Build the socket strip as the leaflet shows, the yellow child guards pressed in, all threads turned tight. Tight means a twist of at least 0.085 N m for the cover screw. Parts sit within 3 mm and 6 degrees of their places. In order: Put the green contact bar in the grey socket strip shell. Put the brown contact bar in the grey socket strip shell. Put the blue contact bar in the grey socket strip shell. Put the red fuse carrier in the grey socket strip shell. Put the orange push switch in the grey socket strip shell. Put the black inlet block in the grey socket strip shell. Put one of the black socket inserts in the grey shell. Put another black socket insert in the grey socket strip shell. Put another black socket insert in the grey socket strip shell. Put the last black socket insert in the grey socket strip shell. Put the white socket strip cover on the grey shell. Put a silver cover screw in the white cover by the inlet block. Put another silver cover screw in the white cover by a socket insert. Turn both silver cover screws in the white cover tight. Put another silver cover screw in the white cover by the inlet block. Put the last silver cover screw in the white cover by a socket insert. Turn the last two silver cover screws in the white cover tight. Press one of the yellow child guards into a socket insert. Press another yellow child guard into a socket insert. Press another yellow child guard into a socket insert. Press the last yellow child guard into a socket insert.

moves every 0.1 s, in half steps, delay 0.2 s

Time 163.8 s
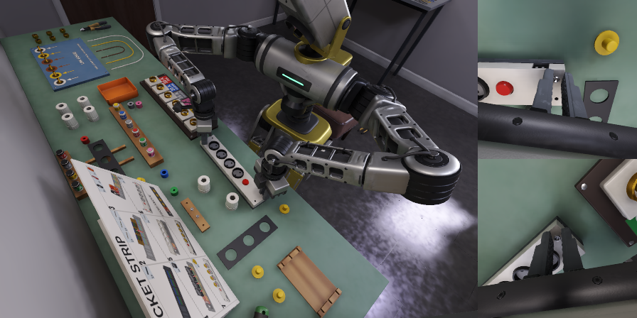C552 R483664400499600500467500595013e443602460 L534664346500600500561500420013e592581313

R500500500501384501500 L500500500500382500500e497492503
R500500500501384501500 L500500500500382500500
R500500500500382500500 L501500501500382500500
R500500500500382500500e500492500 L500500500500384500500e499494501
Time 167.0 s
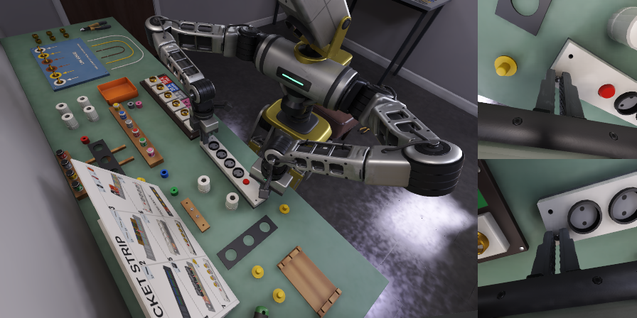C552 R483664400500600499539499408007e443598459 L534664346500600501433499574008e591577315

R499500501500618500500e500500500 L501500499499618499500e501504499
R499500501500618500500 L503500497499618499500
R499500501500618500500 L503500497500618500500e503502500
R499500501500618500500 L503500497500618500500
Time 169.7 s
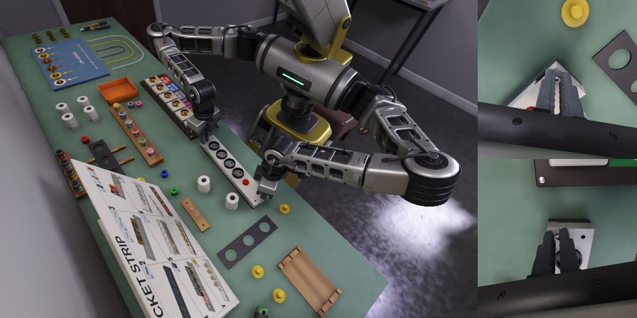C552 R483664400500600500563500578007e443603460 L534664346500600500465500406008e593582313

R500500500500500500500
L500502500
R500500500500496500500 L500502500500496500500
R499500501501462501500 L500502500500460500500
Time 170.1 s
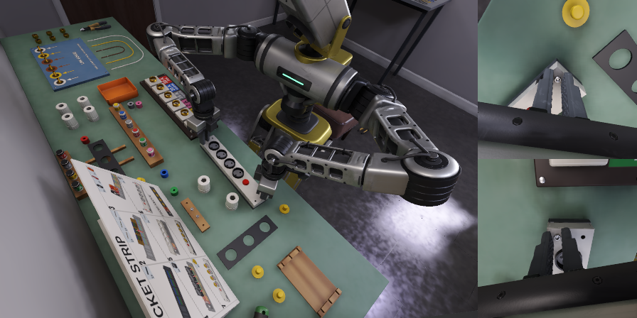C552 R483664400500600500562500578012e443603460 L535664346500600500465500406013e592582313

R499502501501418501500 L500502500501416501500
R499502501500394500500 L499502499501392501500e503496500
R499502501500388500500 L499500499500388500500
R499502501501388501500 L499500501499388499500
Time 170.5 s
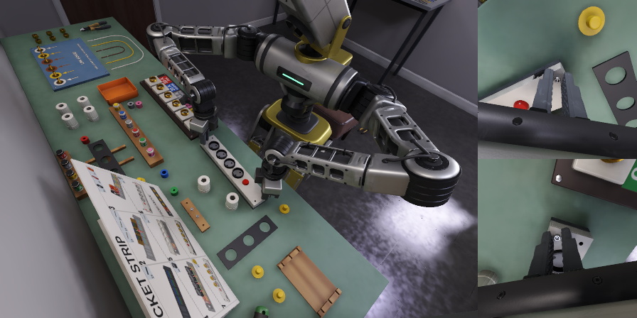C552 R483664400500600500517500598012e443602460 L534664346499600501514501401013e593582313

R499502499501388501500e498490496 L499500501500388500500e496496502
R500502500501388501500 L500500500500386500500
R501502501500388500500 L500500500500386500500
R501502501501388499500 L500500500500388500500e497494503
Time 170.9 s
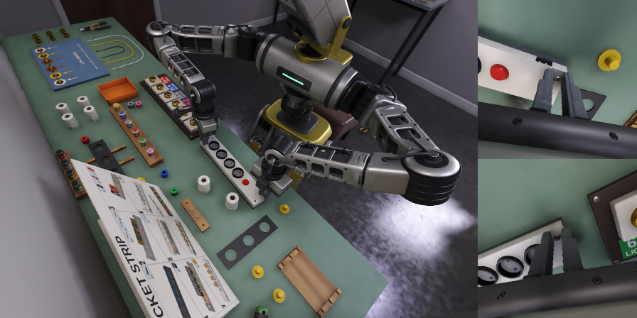C552 R483664400499600500439499579012e443601459 L534664346500600500583500444013e592582313

R500502503503388500500 L500500500500388500500
R499500501501388501500e500490497 L500500500500388500500
R500500503501388501500 L500500500500388500500
R500500500500388500500 L500500500500388500500e499492501
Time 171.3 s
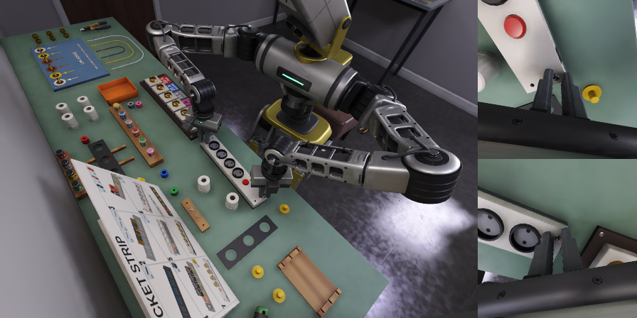C552 R483664400499600500400499509012e443600459 L535664346500600500597500524013e592581313

R501500499500388500500 L500500500500386500500
R500500500500388500500 L499500501500386500500
R500500500500388500500e500492500 L500500500500388500500e499494501
R500500500500388500500 L500500500500388500500
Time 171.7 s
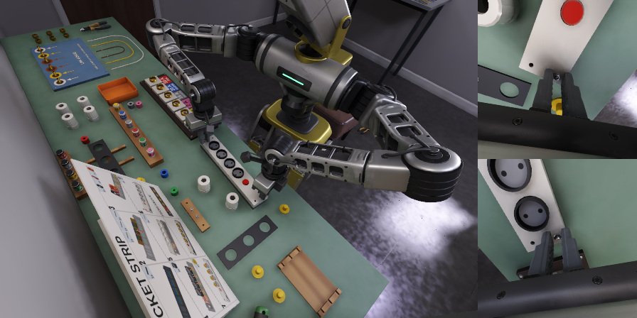C552 R483664400500600500426500432012e443600460 L535664346500600500547500588013e592580314

R499500499499388501500 L500500500500388500500e497492503
R500500500499388501500 L500500500500388500500
R500500500501388501500 L500500500500388500500
R500500500501388501500e500492497 L500500500501388501500e501492501
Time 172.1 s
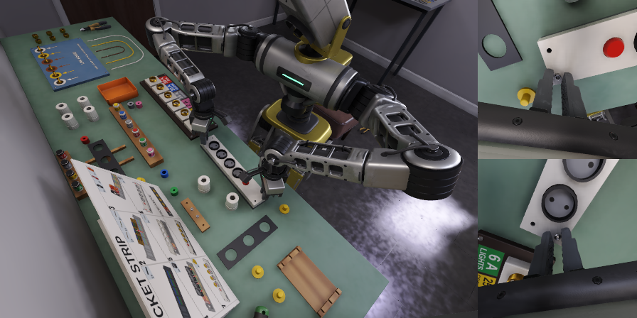C552 R483664400500600499500499400012e443598460 L535664346500600500467500594013e591579314

R500500500500388500500 L500500500501386501500
R500500500500388500500 L500500500500386500500
R500500500500388500500 L500500500500388500500e497492503
R499500499500388500500 L499500499500388500500
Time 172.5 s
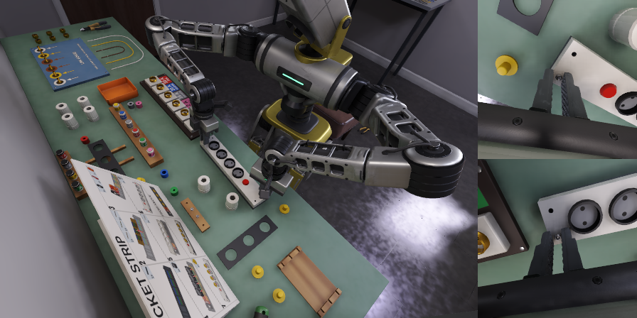C552 R483664400500600500574500433012e443598459 L535664346500600500408500538013e591578314

R500500500500390500487e501492496 L500500500500390500487
R500500500500424500500 L500500500500424500500
L500500500500470500500
R500500500500494500500
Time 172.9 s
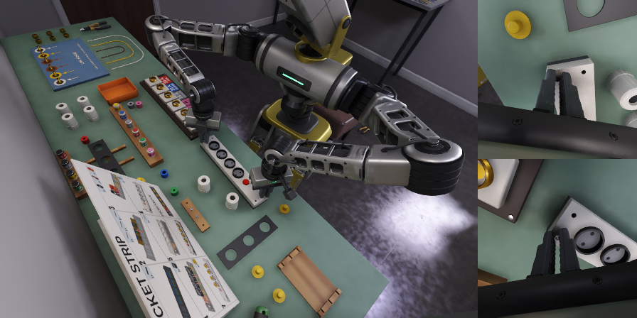C552 R483664400500600500600500499007e443596459 L534664346500600500405500467008e591576315

R500500500500502500500 L500500500500504500500
R500500500500540500500 L500500500500538500500
R500500500500586500500 L500500500500584500500e501502499
R500500500500610500500 L500500500500610500500
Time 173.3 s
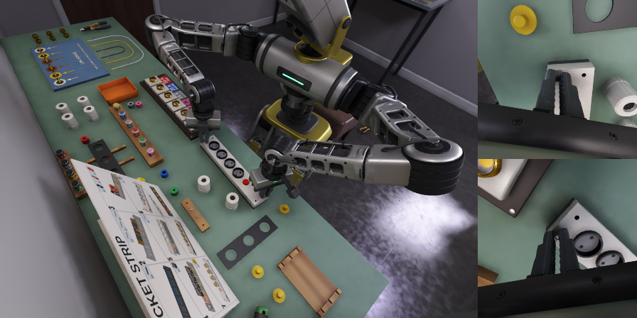C552 R483664400500600500600500490007e443597459 L534664346500600500403500476008e591577315

R500500500500614500500 L500500500500616500500
R499500501500614500500e500500503 L501500501500616500500e501506499
R499500501500616500500 L503500500500616500500
R499500501500618500500 L501500499500616500500
